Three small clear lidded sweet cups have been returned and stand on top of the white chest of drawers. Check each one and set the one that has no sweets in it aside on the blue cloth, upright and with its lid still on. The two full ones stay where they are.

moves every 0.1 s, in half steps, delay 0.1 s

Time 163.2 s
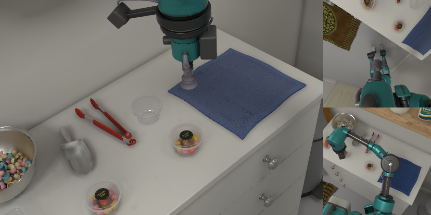C543 R502599368500600500510500600040e544573420

hold
R497504510500502500500
R489512523500504500500
R480526544500508500500
R473536565500514500500
R468544581500516500500
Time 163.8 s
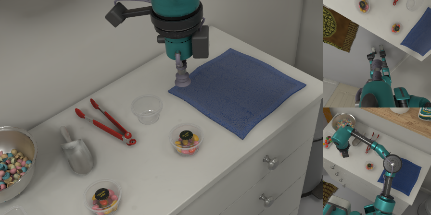C543 R499603375500600500514500599040e545575423

R463552589500518500500
R462554590500518500500
R463556589500518500500e512528531
R464558586501518502500e512526526
R465558585501518502500e505528521
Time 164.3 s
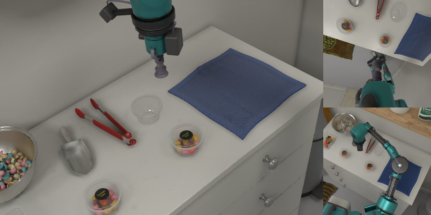C543 R489618399500600499531500595040e548584433

R464564583500518500500
R465566580500518500500
R468570578501518502500
R470576574501518502500
R473580565500518500500
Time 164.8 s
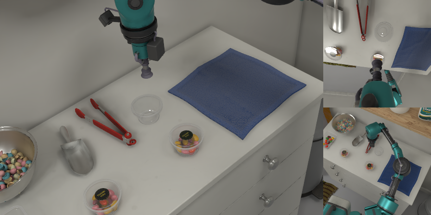C543 R480636421500600500547500588040e548594437

R478582551500518500500
R485572533501514502500
R493554518501508502500
R498530507501504502500
R500510500
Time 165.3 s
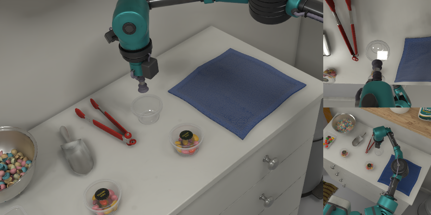C543 R476654432500600500558500582040e545604437

R502502499500502500500
R500500500
hold
R499500498500498500460
R500508500
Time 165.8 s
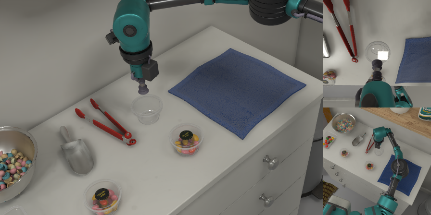C543 R476655432500600500558500581040e545604437

R501524502500500500500
R502538503
R501546502
R500542500
R500530500
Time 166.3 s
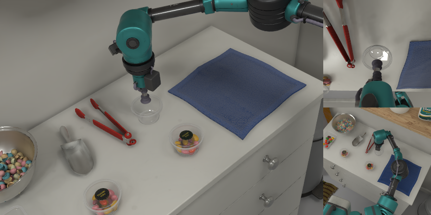C543 R476664432500600500558500581000e545608437

R500514500
R500504500
R500504500
hold
hold
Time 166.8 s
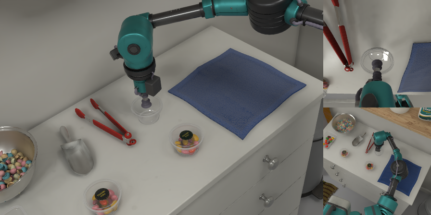C543 R476666432500600500558500581000e545610437

R500496500
R500484500
R503460500
R506440501e509466506
R515434507e514460512
R528438514
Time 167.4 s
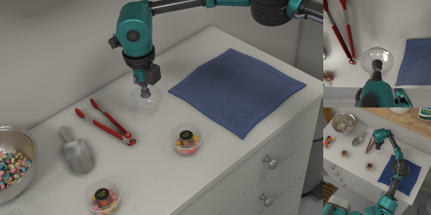C543 R477657432499600500558500581000e546605437

R533454515
R531478512
R519494509
R508500504
hold
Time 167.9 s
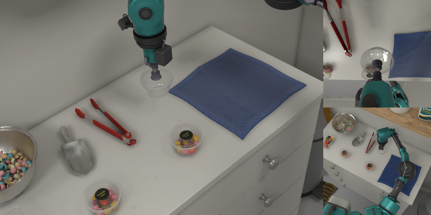C543 R484649435500600500558500581000e553600443

hold
R515500507
R533500515
R556500526
R575500534
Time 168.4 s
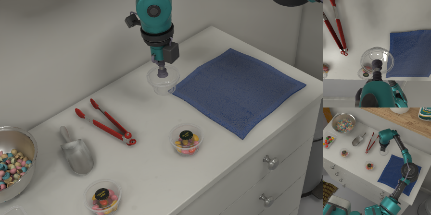C543 R489649438499600500558500581000e557600446

R588500539
R595502542
R595506542
R594516540
R584534537
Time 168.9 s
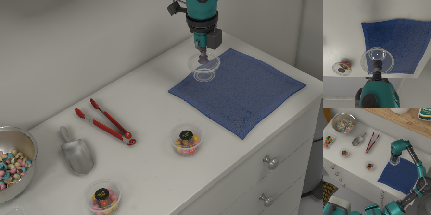C543 R514650448499600500558501581000e581604457

R571552532
R545560521
R523556511
R508540504
R503524500
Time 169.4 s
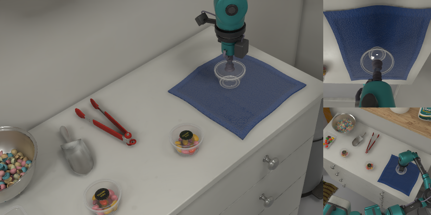C543 R528663454500600500558500581000e597611459

R502512499
hold
hold
R500502500500500500530
hold
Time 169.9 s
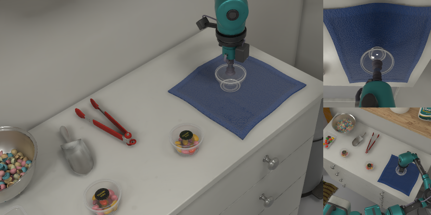C543 R528665454500600500558500581000e597612459

hold
hold
hold
hold
R498498501
R498488501
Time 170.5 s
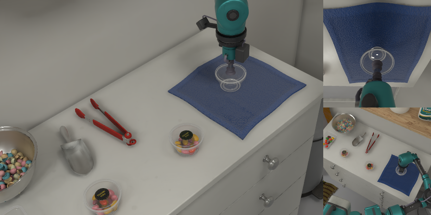C543 R528665454500600500558500581040e597612459

R500474500
R500454500
R500436500
R500428500
R500430500
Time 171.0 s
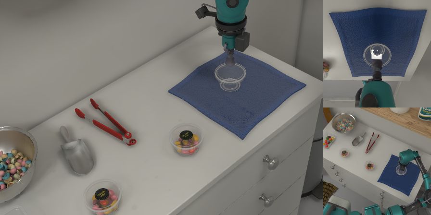C543 R528656454499600500558500581040e598611459

R500446500
R500466500
R500482500
hold
hold
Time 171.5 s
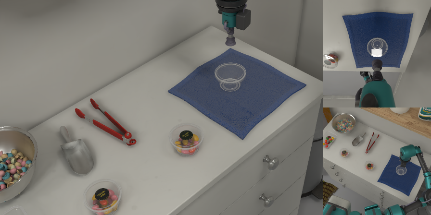C543 R528643454500600500558500581040e597609459

hold
hold
hold
hold
hold
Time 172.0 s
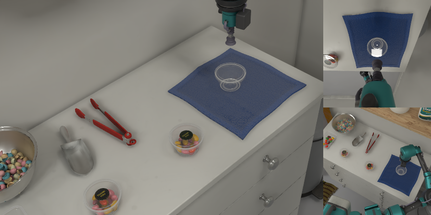C543 R528643454500600500558500581040e597609459

hold
hold
hold
hold
hold
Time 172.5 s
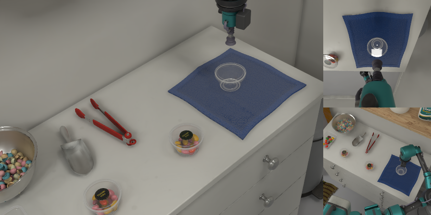C543 R528643454500600500558500581040e597609459

done
